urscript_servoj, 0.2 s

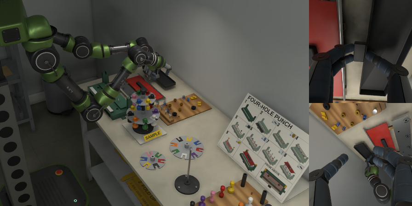R joints 6 22 118 0 -79 -148, 665 -232 1032, 44 30 -85, -83 49 -26, 48, tips 0 -33 146, 12 32 147, -12 32 147. L joints -16 52 40 -12 -53 -161, 789 39 840, 0 0 -100, 100 -1 0, 19, tips 0 17 143, 12 -19 146, -12 -18 146. Torso joints 557. Base. Camera -268 -1595 2038, 45 68 -58, 84 -54 2
servoj([0.1028, 0.3903, 2.0563, 0.0082, -1.3745, -2.5890]) # right
rq_move(158) # right
set_thumb([0.000, -0.033, 0.146]) # right
set_index([0.012, 0.032, 0.147]) # right
set_middle([-0.012, 0.032, 0.147]) # right
servoj([-0.2773, 0.8989, 0.6972, -0.2153, -0.9253, -2.8039]) # left
rq_move(217) # left
set_thumb([0.000, 0.017, 0.143]) # left
set_index([0.012, -0.019, 0.146]) # left
set_middle([-0.012, -0.018, 0.146]) # left
set_torso([0.557])
set_base([0.000, 0.000, 0.0000])

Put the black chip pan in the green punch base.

servoj([0.1095, 0.4016, 2.0575, 0.0142, -1.3868, -2.5932]) # right
rq_move(157) # right
set_thumb([0.000, -0.033, 0.145]) # right
set_index([0.012, 0.032, 0.146]) # right
set_middle([-0.012, 0.032, 0.146]) # right
servoj([-0.3043, 0.8161, 0.9430, -0.2417, -1.1225, -2.7848]) # left
rq_move(248) # left
set_thumb([0.000, -0.007, 0.131]) # left
set_index([0.012, 0.004, 0.136]) # left
set_middle([-0.012, 0.004, 0.136]) # left
